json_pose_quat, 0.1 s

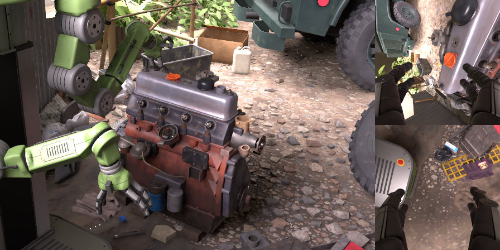R 365 41 2, 11 23 -97, 93 32 18, 126, tips 18 -74 147, 18 74 147, -18 74 147, -18 -74 147. L 45 713 225, -5 82 -57, 18 -56 -81, 100, tips 19 58 147, 18 -58 147, -18 -58 147, -18 57 147. Camera 1099 -882 872, -45 77 -45, 85 52 5
{"right": {"position": [0.365, 0.041, 0.002], "rotation": [0.023, -0.570, -0.811, -0.127], "gripper": 0.126, "thumb": [0.018, -0.074, 0.147], "index": [0.018, 0.074, 0.147], "middle": [-0.018, 0.074, 0.147], "ring": [-0.018, -0.074, 0.147]}, "left": {"position": [0.045, 0.713, 0.225], "rotation": [0.462, -0.882, -0.091, -0.018], "gripper": 0.100, "thumb": [0.019, 0.058, 0.147], "index": [0.018, -0.058, 0.147], "middle": [-0.018, -0.058, 0.147], "ring": [-0.018, 0.057, 0.147]}}

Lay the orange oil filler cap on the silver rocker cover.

{"done": true}
